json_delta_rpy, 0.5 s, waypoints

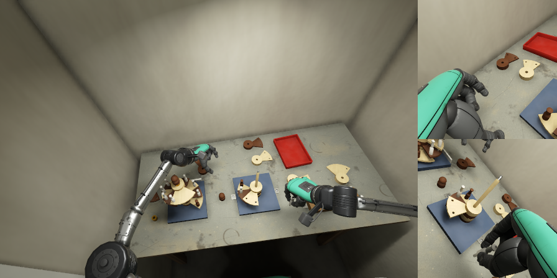R 399 -92 1016, -2 4 -100, 92 40 -1, 0, tips 15 35 124, 16 56 126, 6 44 64, -10 41 57, -21 40 52. L 604 156 1008, -17 -39 -91, -92 39 1, 41, tips 15 -8 124, 15 -85 125, 6 -43 74, -10 -40 65, -21 -39 59. Base. Camera 158 139 1741, 62 2 -79, -11 -99 -12

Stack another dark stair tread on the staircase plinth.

{"right": {"position": {"x": 42.4, "y": 87.7, "z": -0.2}, "rotation": {"roll": -0.1, "pitch": 0.3, "yaw": -21.1}, "thumb": {"thumb_x": 1.9, "thumb_y": 13.7, "thumb_z": -4.3}, "index": {"index_x": 2.2, "index_y": -14.1, "index_z": -5.2}, "middle": {"middle_x": 0.0, "middle_y": 0.7, "middle_z": -1.7}, "ring": {"ring_x": -1.0, "ring_y": 1.4, "ring_z": -1.4}, "little": {"little_x": -0.1, "little_y": 1.2, "little_z": -1.2}}, "left": {"position": {"x": 53.4, "y": 111.0, "z": 4.1}, "rotation": {"roll": 0.0, "pitch": -0.4, "yaw": 15.3}, "grip": 0.43, "thumb": {"thumb_x": -0.3, "thumb_y": 1.0, "thumb_z": 0.0}, "index": {"index_x": 0.0, "index_y": -0.8, "index_z": 0.0}, "middle": {"middle_x": 0.0, "middle_y": 0.0, "middle_z": 0.1}, "ring": {"ring_x": 0.0, "ring_y": 0.2, "ring_z": 0.5}, "little": {"little_x": -0.4, "little_y": -0.1, "little_z": -0.5}}, "base": {"forward": 0.0, "left": 0.3, "turn_left": 0.0}}
